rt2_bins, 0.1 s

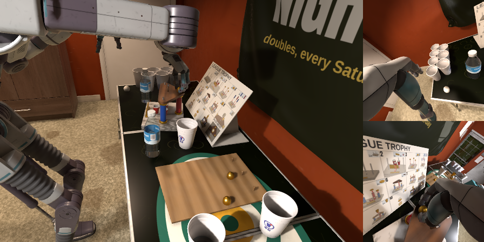R 641 170 181, 1 -1 -100, 34 -94 1, 21, tips 21 37 153, 34 77 154, 8 79 155. L 314 581 284, 2 2 -100, -87 -50 -3, 119, tips 21 14 152, 30 -130 154, 6 -130 154. Base. Camera 333 -846 624, 26 81 -52, 96 -28 5

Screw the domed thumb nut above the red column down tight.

0 128 128 128 127 128 163 209 127 128 129 128 128 128 128 129 128 128 128 128 128 128 128 0 128 128 128 128 128 128 128 128 128 128 128 128
